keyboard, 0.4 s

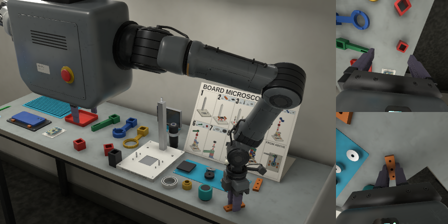R 208 905 1115, 0 100 0, 35 0 -94, 21. L -369 775 1565, 0 100 0, -57 0 -82, 94. Base. Camera 914, -1 44 90, 100 2 0

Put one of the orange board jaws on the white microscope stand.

R> a11 r26 w6 q1 x10
